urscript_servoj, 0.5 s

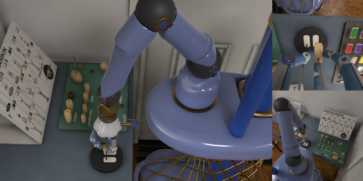R joints -35 33 -15 135 56 15 -94, 364 137 108, 3 10 -99, 48 87 10, 21, tips 0 -16 146, 16 11 149, -17 10 147. Torso joints 590. Base. Camera 315 808 1160, -4 -66 -75, -100 1 5
servoj([-0.6108, 0.5788, -0.2674, 2.3599, 0.9776, 0.2684, -1.6360])
rq_move(217)
set_thumb([0.000, -0.016, 0.146])
set_index([0.016, 0.011, 0.149])
set_middle([-0.017, 0.010, 0.147])
set_torso([0.590])
set_base([0.000, 0.000, 0.0000])

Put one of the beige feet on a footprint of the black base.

servoj([-0.5723, 0.5921, -0.2267, 2.3600, 1.0066, 0.2434, -1.6720])
rq_move(243)
set_thumb([0.000, -0.012, 0.144])
set_index([0.012, 0.006, 0.146])
set_middle([-0.013, 0.008, 0.146])
